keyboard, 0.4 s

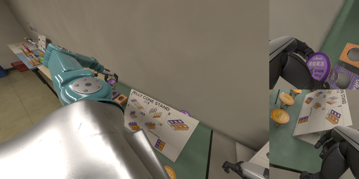R 368 449 9, 8 99 -11, -54 14 83, 42, tips 15 8 118, 15 86 118, 6 44 74. L -203 490 632, 0 100 0, -91 0 -41, 65, tips 15 -8 124, 21 -89 125, 4 -87 125. Base. Head 64 42. Camera 683, 0 68 74, 100 0 0

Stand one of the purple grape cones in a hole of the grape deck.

L> d1 f11 s1 x15
